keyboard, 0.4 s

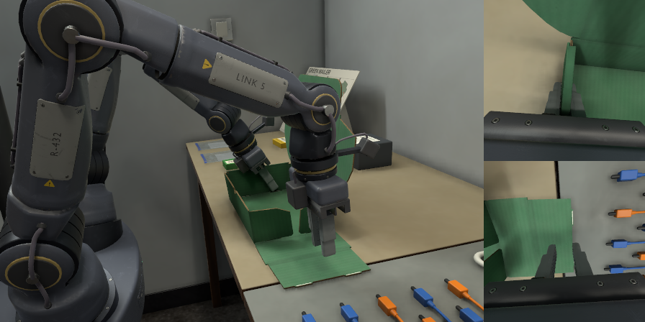R 107 312 542, 8 100 3, 26 0 -97, 25. L 50 351 923, 47 87 12, 25 -1 -97, 10. Base. Camera 1173, -2 29 96, 100 8 0

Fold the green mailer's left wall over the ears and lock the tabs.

R> d8 f36 s26 k1 j4 L> x2
